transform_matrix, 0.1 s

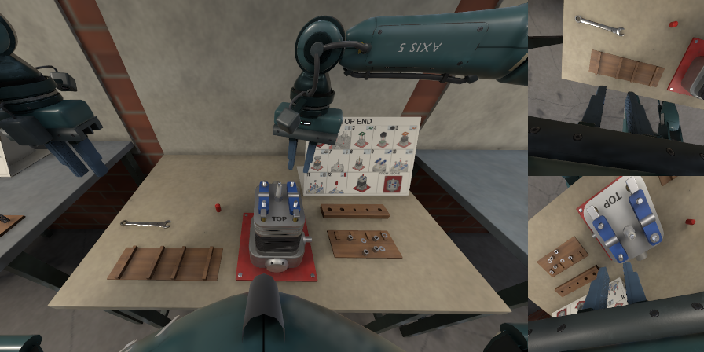R 417 -77 294, 2 1 -100, 32 95 1, 22. L 374 332 316, -1 -1 -100, 0 -100 1, 29. Base. Head 0 41. Camera 113 0 527, 75 0 -66, 0 -100 0
right matrix: -0.947 0.321 0.017 0.417 0.321 0.947 0.007 -0.077 -0.013 0.012 -1.000 0.294; gripper: 0.022
left matrix: 1.000 0.003 -0.009 0.374 0.003 -1.000 -0.005 0.332 -0.009 0.005 -1.000 0.316; gripper: 0.029
base: 0.000 0.000 0.000
head: -0.001 0.719

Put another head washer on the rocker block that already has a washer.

right matrix: -0.885 0.466 0.008 0.413 0.466 0.885 0.005 -0.127 -0.005 0.009 -1.000 0.272
left matrix: 1.000 0.003 -0.009 0.374 0.003 -1.000 -0.004 0.331 -0.009 0.004 -1.000 0.316
